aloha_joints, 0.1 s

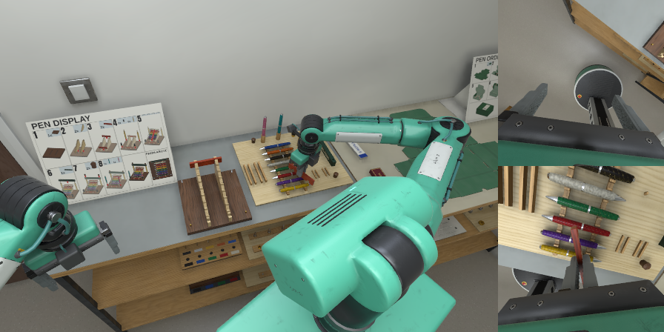R joints 97 79 -105 120 86 -82 38, 457 -413 87, 0 -1 -100, 7 -100 1, 7. L joints 120 62 -91 123 -64 104 -116, 426 282 331, 0 0 -100, 0 -100 0, 110. Torso joints 602. Camera 45 200 915, 50 -44 -75, -63 -78 4
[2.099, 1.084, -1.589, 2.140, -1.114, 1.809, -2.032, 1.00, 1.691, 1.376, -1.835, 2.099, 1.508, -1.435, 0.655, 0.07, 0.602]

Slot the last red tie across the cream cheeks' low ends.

[2.099, 1.084, -1.589, 2.140, -1.114, 1.809, -2.033, 1.00, 1.676, 1.268, -1.807, 2.132, 1.517, -1.442, 0.625, 0.00, 0.602]
